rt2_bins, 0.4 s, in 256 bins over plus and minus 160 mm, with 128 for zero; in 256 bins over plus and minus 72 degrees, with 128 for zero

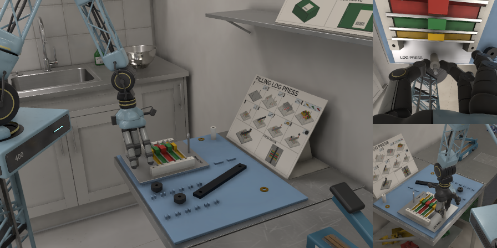R 379 284 880, 4 -4 -100, 62 -78 6, 17, tips 0 -22 175, 30 94 176, 0 18 178, -30 96 176. Camera 896 -881 1489, -24 90 -37, 97 24 -4

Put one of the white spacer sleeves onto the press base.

0 128 128 127 128 128 128 223 128 116 132 128 128 128 128 147 135 128 128 128
